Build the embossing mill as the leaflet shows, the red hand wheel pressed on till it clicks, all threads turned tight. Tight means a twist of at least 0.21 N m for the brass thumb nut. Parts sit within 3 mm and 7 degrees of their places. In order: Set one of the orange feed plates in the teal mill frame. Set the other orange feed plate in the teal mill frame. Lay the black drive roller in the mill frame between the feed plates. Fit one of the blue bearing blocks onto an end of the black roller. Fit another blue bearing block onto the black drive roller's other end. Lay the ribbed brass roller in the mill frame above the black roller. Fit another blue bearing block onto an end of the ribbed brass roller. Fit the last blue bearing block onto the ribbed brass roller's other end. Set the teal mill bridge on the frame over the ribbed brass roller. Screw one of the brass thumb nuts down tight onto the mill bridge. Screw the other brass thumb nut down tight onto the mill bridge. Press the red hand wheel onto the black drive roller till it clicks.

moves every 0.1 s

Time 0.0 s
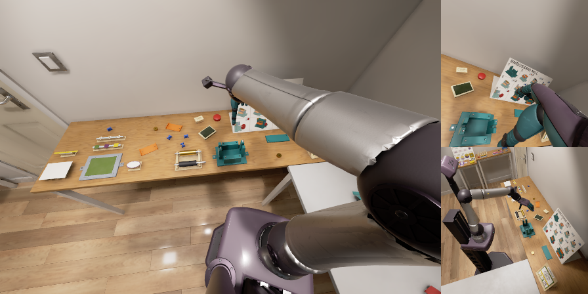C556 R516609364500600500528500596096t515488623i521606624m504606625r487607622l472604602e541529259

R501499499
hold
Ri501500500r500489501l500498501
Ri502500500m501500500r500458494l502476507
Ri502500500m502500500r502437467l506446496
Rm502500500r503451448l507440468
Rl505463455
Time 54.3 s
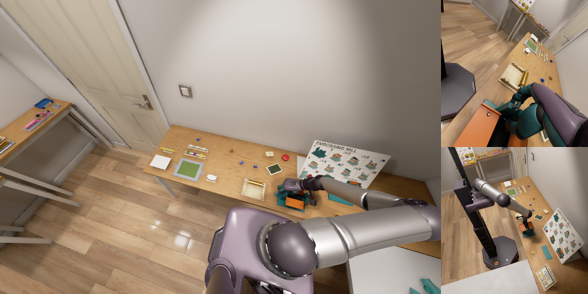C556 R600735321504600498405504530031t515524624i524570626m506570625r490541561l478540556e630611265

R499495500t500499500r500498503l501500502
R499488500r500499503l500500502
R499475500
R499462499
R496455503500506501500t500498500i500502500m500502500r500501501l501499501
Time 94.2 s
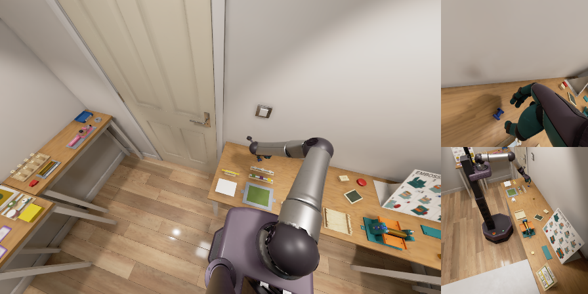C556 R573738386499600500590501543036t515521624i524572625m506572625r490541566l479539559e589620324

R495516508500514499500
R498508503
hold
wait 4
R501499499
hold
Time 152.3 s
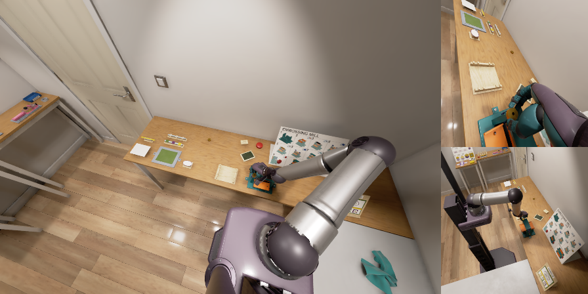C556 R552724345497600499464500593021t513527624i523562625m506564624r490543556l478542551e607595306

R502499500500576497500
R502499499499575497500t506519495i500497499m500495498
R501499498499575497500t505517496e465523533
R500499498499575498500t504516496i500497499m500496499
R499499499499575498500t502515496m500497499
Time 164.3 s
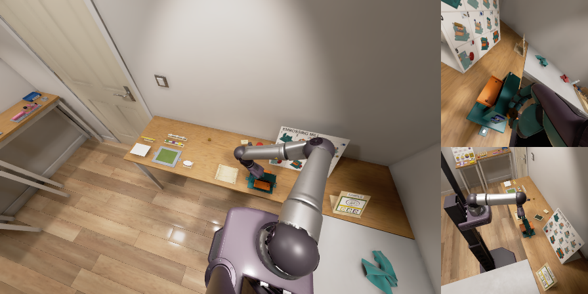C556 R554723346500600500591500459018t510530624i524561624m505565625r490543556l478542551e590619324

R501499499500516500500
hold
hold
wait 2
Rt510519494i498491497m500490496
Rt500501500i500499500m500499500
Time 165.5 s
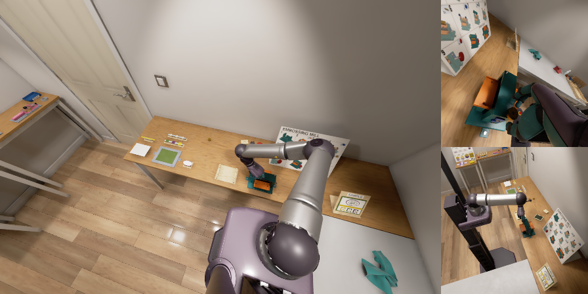C556 R554723346500600500586500449039t513520624i524573625m505574626r490541558l478541553e591621323

Rm501499499r500499503
Rt502501501i500499501r500501504l501497504
Rr500500504l501498503
Rt501501500l501499503
Rt500501500r500500502
Rr500500502
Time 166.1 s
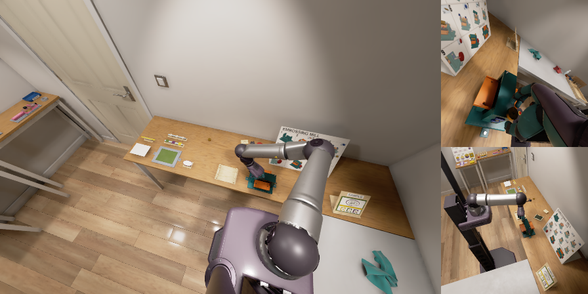C556 R554723346500600500586500449037t515521624i524573626m506573625r490541565l479539559e591621323

Rr500499501l500500501
R501496499r500499501
R501489499
R501481500501497500500t500498500i500502500m500502501e505491497
R500475501501492500500e505483498
R499473505500483500500m500501500e502479499
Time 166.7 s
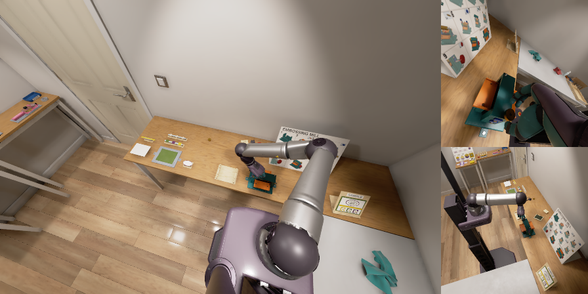C556 R554720346500600500587500450038t515520624i524574626m506574626r490540566l478539560e592618323

R498475510500474500500
R498480515500468500500
R497487519500465500500
R497493521500463500500
R497497522500463500500
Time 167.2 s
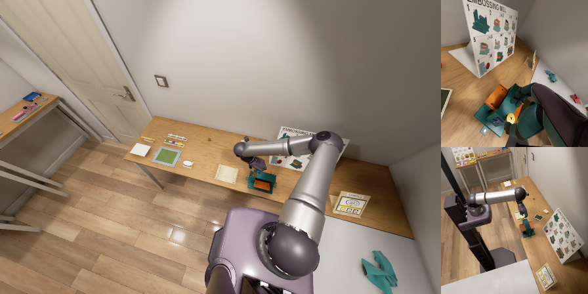C556 R553712351500600500599500485040t515520624i524574626m506574625r490540566l478539560e590609324

R497499523500462500500e497487500
R497501523500462500500e501489498
R496502523500463500500
R497502523501465500500
R497502522501470500500
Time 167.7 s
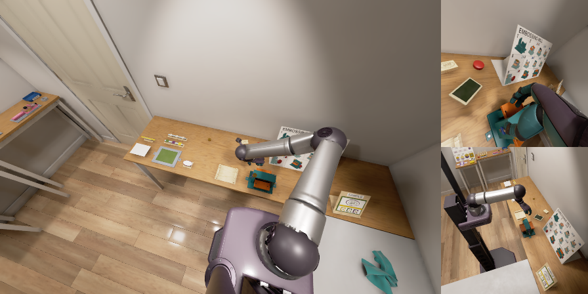C556 R552712361500600499593500536040t515520624i524574626m506574625r490540566l478539560e590604323

R498501519501477500500
R498501513500485500500
hold
R500499503500496500500
hold
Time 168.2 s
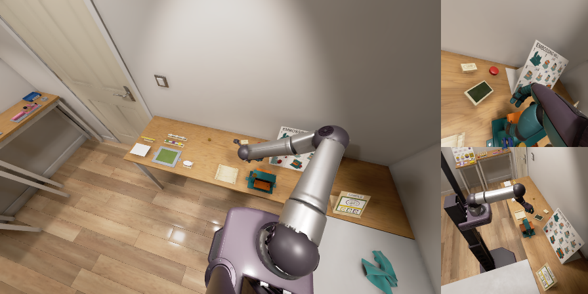C556 R551713367500600499581500559040t515520624i524574626m506574625r490540566l478539560e590602323

hold
hold
B500501500
B502506500
B505515500
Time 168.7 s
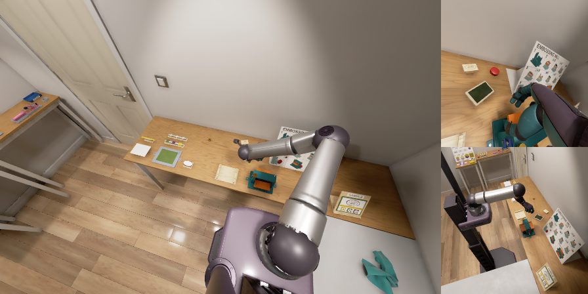C556 R550713368500600500580500559040t515520624i524574626m506574625r490540566l478539560e590602323

B508526500
B512536501
B515545501
B517553501
R499500499 B519559501
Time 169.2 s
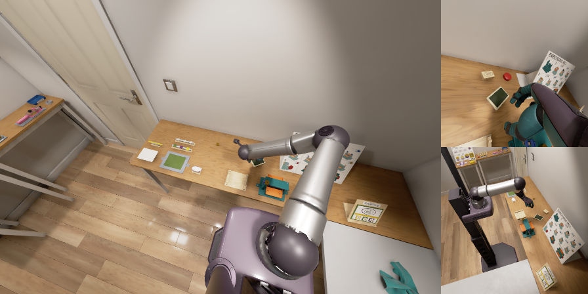C556 R550713367500600499580500559040t515520624i524574626m506574625r490540566l478539560e592602321

B520564501
B521566501
B521566501
B521564501
B520561501
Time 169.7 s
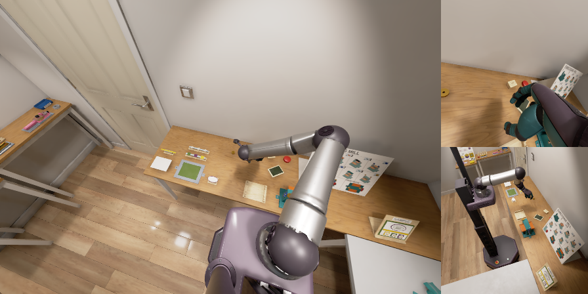C556 R551713367500600499580500559040t515520624i524574626m506574625r490540566l478539560e593602321

B518556501
B516549501
B513541500
B510531500
B506521500
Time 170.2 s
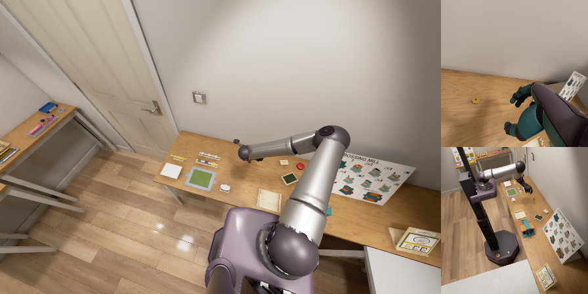C556 R551713367500600499580500559040t515520624i524574626m506574625r490540566l478539560e592602321

B503510501
hold
hold
hold
hold
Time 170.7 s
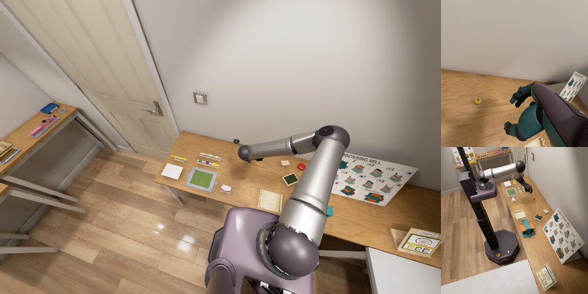C556 R551713367500600499580500559040t515520624i524574626m506574625r490540566l478539560e590602323

hold
hold
hold
R498504500500495500500
R496510502500489500500
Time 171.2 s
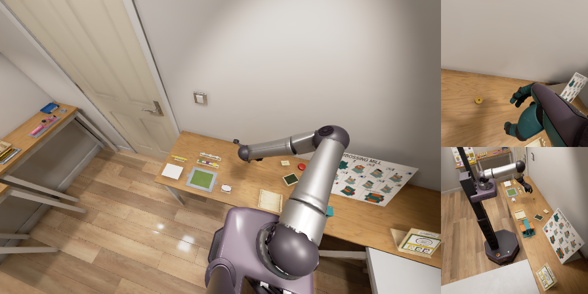C556 R550714367500600499579500561040t515520624i524574626m506574625r490540566l478539560e590602323

R495516507500479500500
R495520511500471500500
R496522515501465500500
R497522515501462500500e510508495
R498521516501460500500
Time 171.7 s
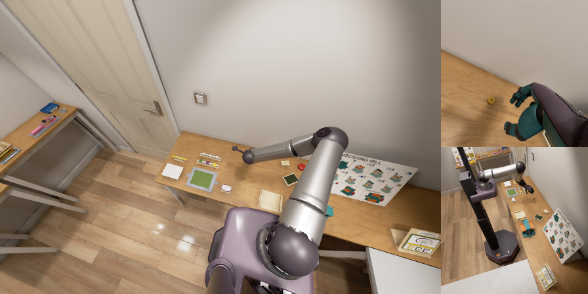C556 R549722373501600500548500588040t515520624i524574626m506574625r490540566l478539560e590604323

R498520515500459501500
R498520515500459501500
R498519515500459501500
R499519515501459500500
R499519515501459500500
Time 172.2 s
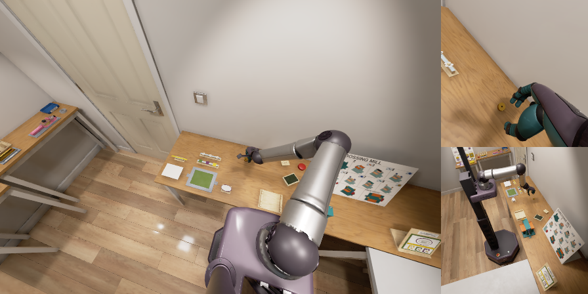C556 R547730379500600500494500600040t515520624i524574626m506574625r490540566l478539560e593606321

R499520515501459500500
R499521516500459501500
R499521518500460501500
R500522518500463501500
R500519515500469500500
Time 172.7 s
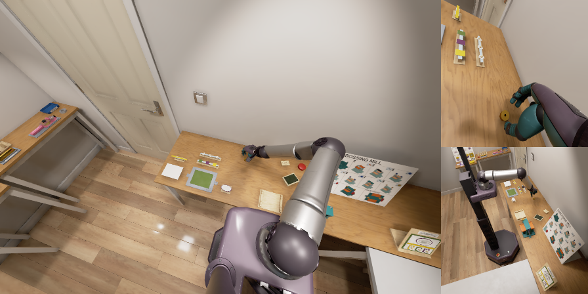C556 R547738387500600500444500583040t515520624i524574626m506574625r490540566l478539560e595615321

R500516512500477500500
R500510507500486500500
hold
hold
hold
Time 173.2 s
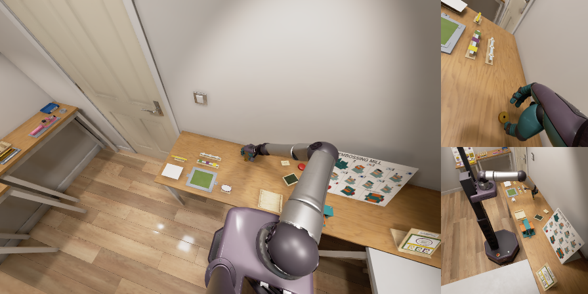C556 R547742389500600500431500572040t515520624i524574626m506574625r490540566l478539560e594622321

hold
R501505499
R502511499
R502519499
R502523499
R502523499
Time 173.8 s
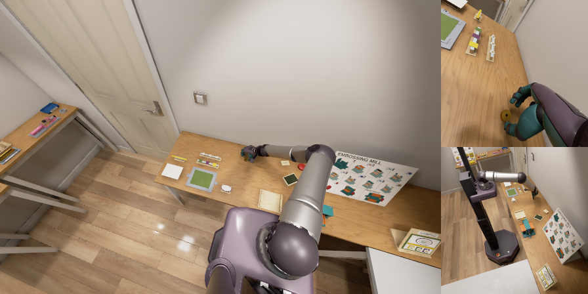C556 R547746389500600500431500572040t515520624i524574626m506574625r490540566l478539560e594627321

R501520499t500507500i500493500m500494500
R500514498t500513500i500487500m500488500
R500508499t500512500i499487500m500488500
R500503499t500504499i499497499m500498499
Rt501509497i499497498m500498498r500500498l500501498
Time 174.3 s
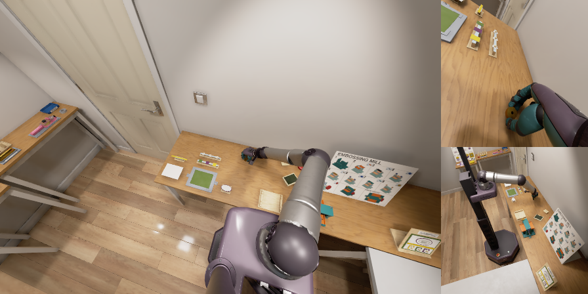C556 R547752389500600500431500572022t515528625i524564626m506565626r490540566l478539560e593633320

Rt502517494i499493497m500495497r500500497l501500497
Rt502519494i499491497m499492497r500500497l501501497
R500500499i498490497m499491497r500500497l501501497
Rr500500497
Rr500500497l500500498
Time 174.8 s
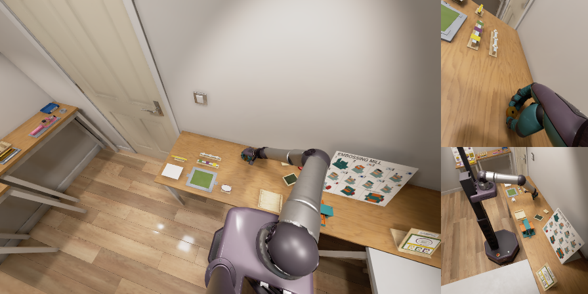C556 R547753389500600500431500572020t515530624i524564625m506565624r490540561l479540555e593633320

Rr500500497l500500498
R500495499
R500487499r500501497l500501498
R501477494501498500500
R503468485501494500500e513470497
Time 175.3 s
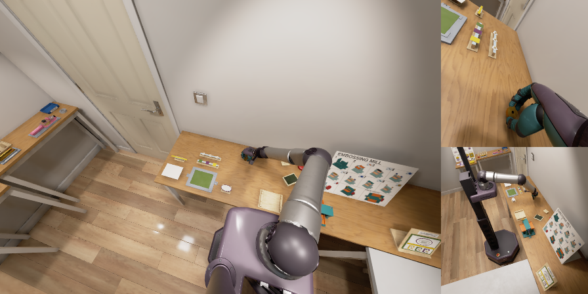C556 R547751389500600500431500572020t515530624i523564625m505565625r490541558l479541553e594630320

R506465470500485500500t501518494r499501499l500501499
R511467455500475500500
R515471445499466500500
R519474443499461501500r500502499
R521475445499459501500
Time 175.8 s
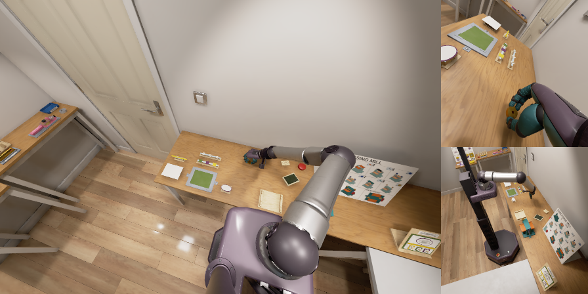C556 R551737373500600500411500546020t515530624i523565625m505565625r490542556l478542551e604618313

R524476449499458501500
R525477452499458500500
R528477456500458500500t500517495i499490497
R529477457499458500500
R532477458499458500500
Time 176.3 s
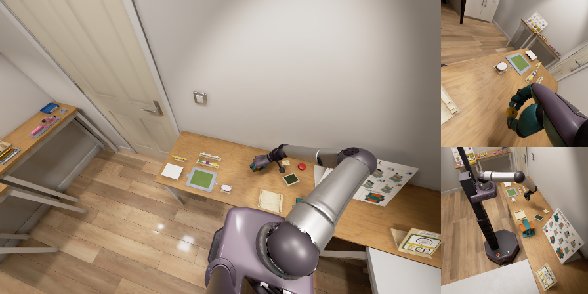C556 R561728355500600501400500492020t514530624i524564625m505565625r490543556l478542551e610611306

R534477458499458500500
R536476458499458500500
R538475457499459500500
R539474455499460499500
R536476459499466499500
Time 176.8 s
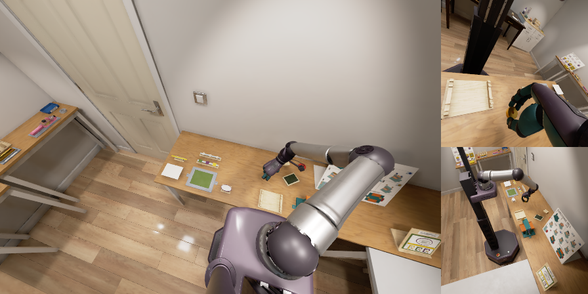C556 R575719339499600501420500440020t513530624i524564625m505565625r490543556l478542551e612601302

R530480466499474499500
R520486476499483500500
R512492486
R505496493499496500500
Rt503518495
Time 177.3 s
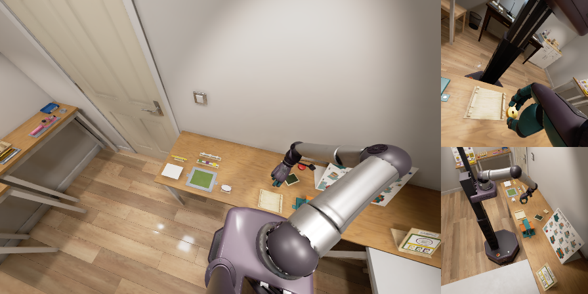C556 R583714329499600500437500422020t513530624i524564625m505565625r490543556l478542551e613595299

hold
hold
B500497500
B499490500
B497478500
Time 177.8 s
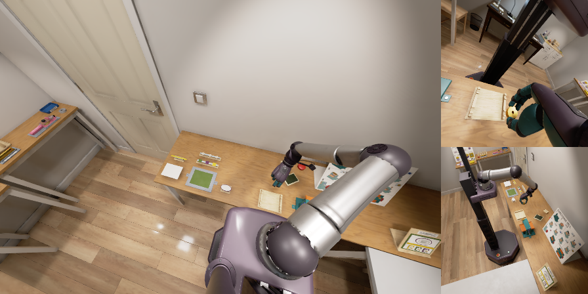C556 R583713329500600500437500422020t514530624i524564625m505565625r490543556l478542551e614595299

B495466500
B494455500
B493447500
B492440500
B491435500
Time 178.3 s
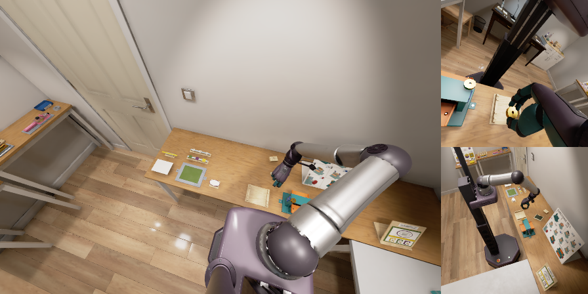C556 R583713329500600500437500422020t514530624i524564625m505565625r490543556l478542551e613595299

B490432500
B490432500
B491433500
B492437500
B493442500
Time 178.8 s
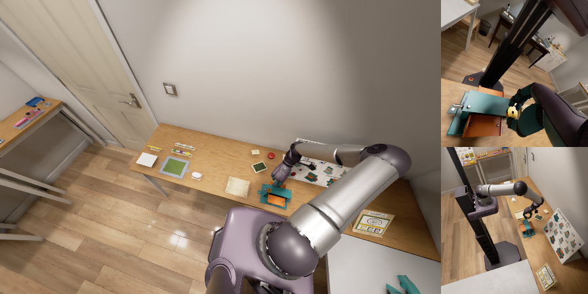C556 R583714329500600500437500422020t514530624i524564625m505565625r490543556l478542551e612595299

B493450500
B494459500
B496470500
B498481500
hold
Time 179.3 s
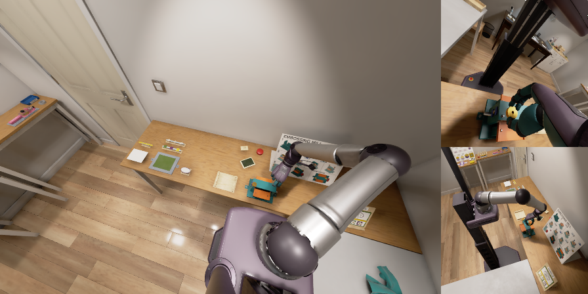C556 R582714330499600500437500422020t514530624i524564625m505565625r490543556l478542551e612595300

hold
hold
hold
hold
hold
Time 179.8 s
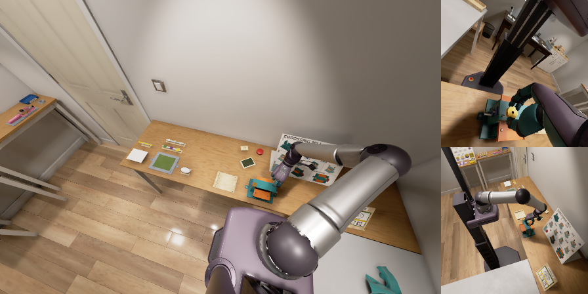C556 R583713329500600500437500422020t514530624i524564625m505565625r490543556l478542551e613595299

hold
hold
hold
R499502500
R499509500
R499515499
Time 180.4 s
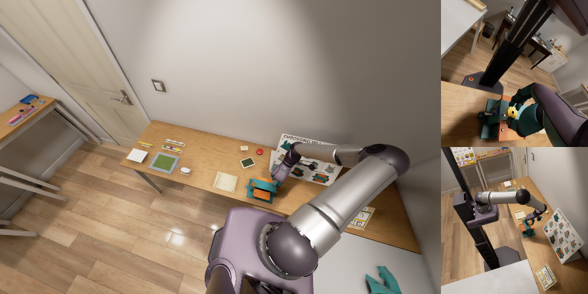C556 R583715329500600500437500422020t514530624i524564625m505565625r490543556l478542551e613595300

R500514499
hold
R500503499501500500500
hold
hold
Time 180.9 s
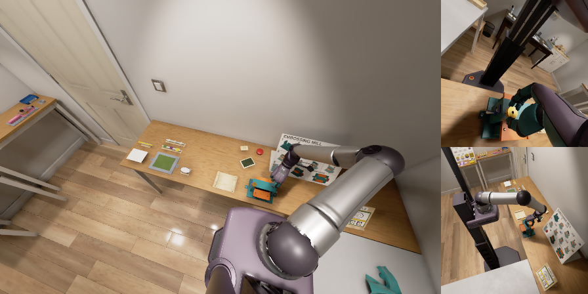C556 R583718329500600500437500422020t514530624i524564625m505565625r490543556l478542551e613598300

hold
R499503499
R499507499500499499500
R499511499
R499512499
R500509499t501518494m501492497
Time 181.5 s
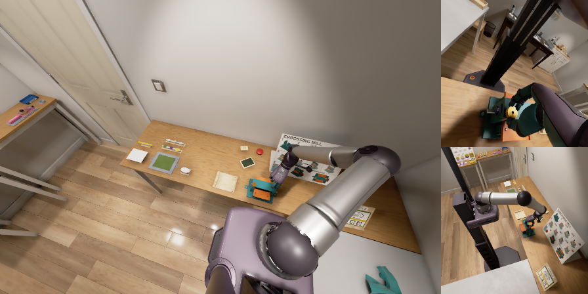C556 R583720329500600500438500422020t514530624i524564625m505565625r490543556l478542551e612600301

hold
hold
hold
Rt502522492i498489497m499490496
Rt503532486i497484495m499486494e510511489
R499500499t504533485i497483494m499485493e518523480
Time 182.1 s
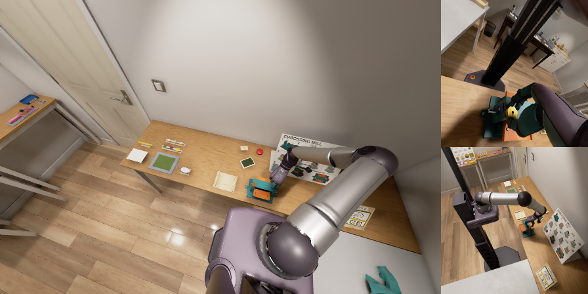C556 R583722329501600500438501421019t514530624i524564625m506565625r490543556l478542551e613602301

Rt504534484i497482493m499483493e524533471
Re524540468
hold
hold
hold
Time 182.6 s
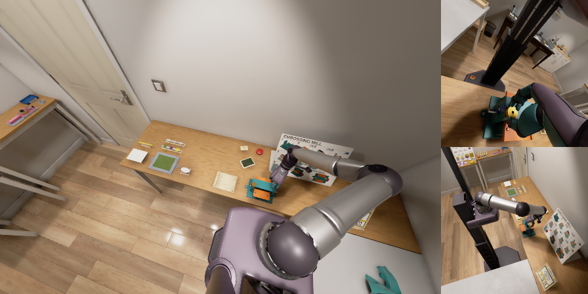C556 R583722329500600500438500421018t514530624i524563625m505564625r490543556l478542551e620613292

R499500499500524500500t504531487i497484495m500486494
R499500499500547500500t503527490i498487496m501488495
R499500499501566500500t502523491i498488496m501490496
R499500499501573500500t502521493i498489497m500491497
R500500499501576500500t502519494i498491497m500492497
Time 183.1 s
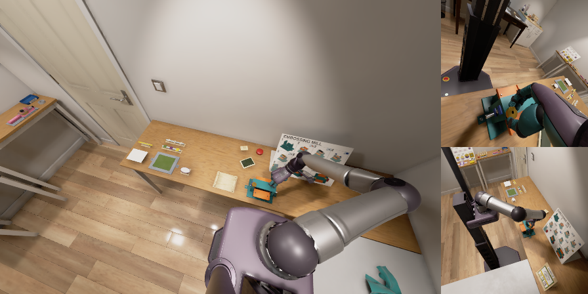C556 R583722329501600500406501467019t514530624i524563625m507564625r490543556l478542551e626612279

R500500499500576501500t502518495
R500500499500575501500e514519418
R501500499500572500500t503521493i498491497
R500500499501561500500t504522493i498490498m499490497e506515440
R500499500502547500500t505524492i498489497e502503464
